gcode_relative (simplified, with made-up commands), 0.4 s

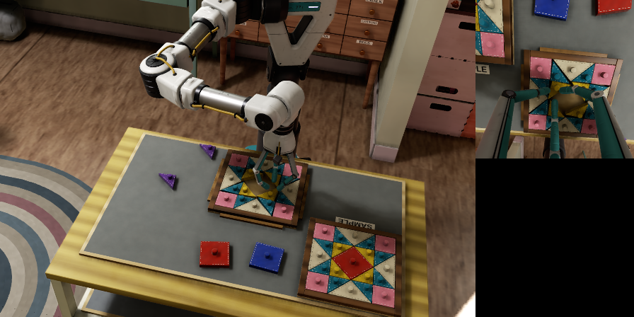R 554 -148 893, 0 0 -100, -70 -71 0, 22, tips 0 -18 199, 15 9 199, -15 8 199. Base. Camera 1578 -434 1992, -71 13 -69, 13 99 5

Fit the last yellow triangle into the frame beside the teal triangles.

G91 G1 X-0.3 Y-1.0 Z-24.7 A0.0 B0.0 C-3.7 S22.6
